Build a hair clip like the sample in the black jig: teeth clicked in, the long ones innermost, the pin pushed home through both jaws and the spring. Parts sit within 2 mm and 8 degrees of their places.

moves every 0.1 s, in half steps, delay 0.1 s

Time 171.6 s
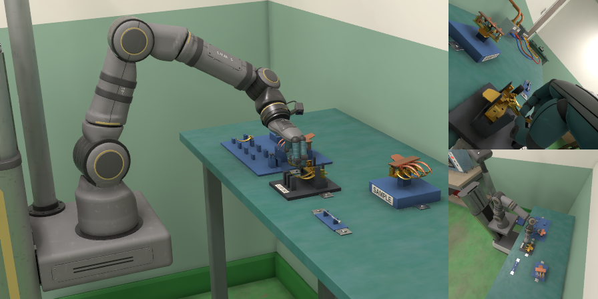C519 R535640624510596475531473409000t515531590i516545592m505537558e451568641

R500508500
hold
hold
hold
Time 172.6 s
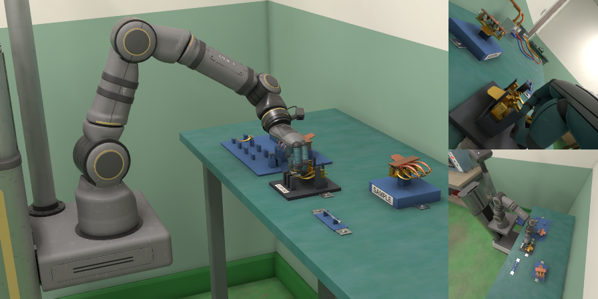C519 R535642624511596475531472409000t515531590i516545592m505537558e452568642

R503502496
hold
R502502498
hold
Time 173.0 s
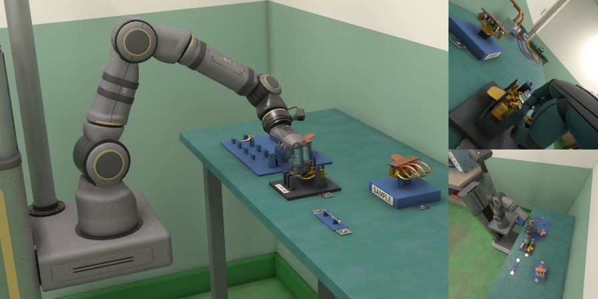C519 R536642624511596475531472409000t515531591i516545591m505537558e452568642

R500500502
hold
hold
R502500500
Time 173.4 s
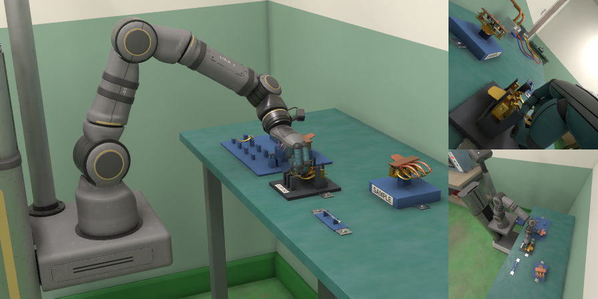C519 R536642624511596475531472409000t515531591i516544591m505537558e452568642

hold
hold
R502498502496500509500
R501496504495500517500
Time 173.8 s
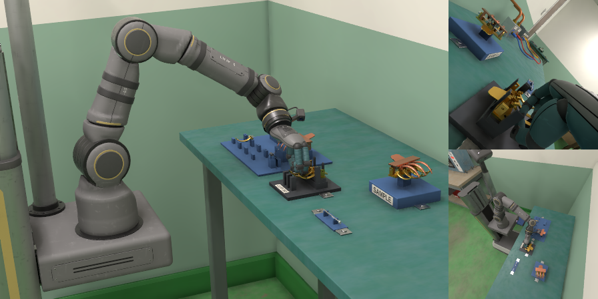C519 R536642624511596475531472409000t515531591i516544591m505537558e452568642

R501496504495500517500
hold
R502500500
R502502498
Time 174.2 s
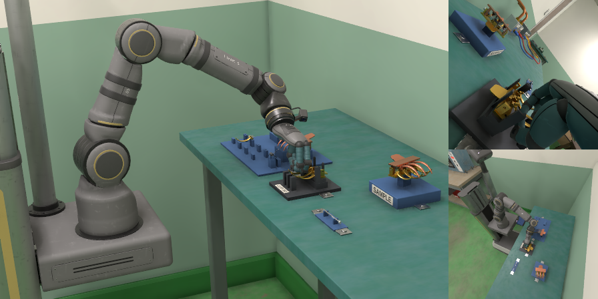C519 R535642624503596472533473410000t515531591i516544591m505537558e454569643

hold
R503502496
hold
R503502496t501503499i500499500
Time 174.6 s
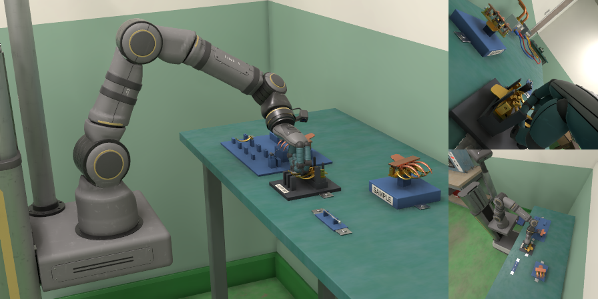C519 R536642624503596472533473410000t515531591i516544591m505537558e455569643

hold
R502502500
hold
hold
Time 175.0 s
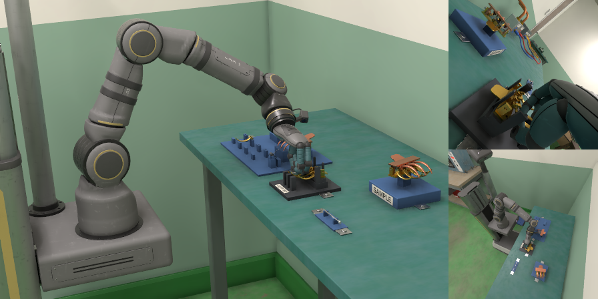C519 R536643624503596472533473410000t515531591i516544591m505537558e455570643

hold
R500498500496500509500
R500496502493500517500
R500498500493500517500
